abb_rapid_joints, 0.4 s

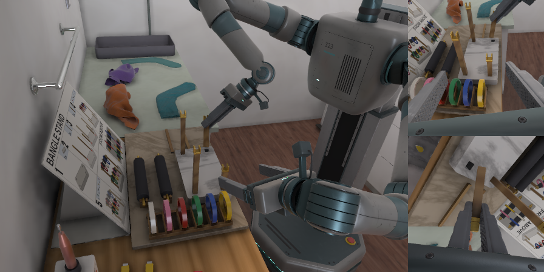R joints 114 18 -128 135 -123 88 24, 559 -159 124, 62 -29 -73, 78 23 58, 14. L joints 58 31 -22 69 -75 102 -63, 692 199 218, -10 -88 -47, -99 11 0, 100. Torso joints 656. Base. Camera 1072 590 682, -46 -69 -56, -85 53 4
T_ROB_R: MoveAbsJ [113.5,17.9,-128.0,134.9,-123.1,87.6,23.5], vmax, fine, tool0;
T_ROB_R: g_MoveTo 13.9;
T_ROB_L: MoveAbsJ [58.5,30.5,-21.9,69.1,-75.3,101.8,-63.3], vmax, fine, tool0;
T_ROB_L: g_MoveTo 100.0;
Set_torso [656.1];
Set_base [0.0,0.0,0.0];

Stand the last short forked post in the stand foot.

T_ROB_R: MoveAbsJ [114.2,13.8,-128.9,134.7,-123.8,90.6,8.3], vmax, fine, tool0;
T_ROB_R: g_MoveTo 0.4;
Set_base [0.0,0.1,0.0];
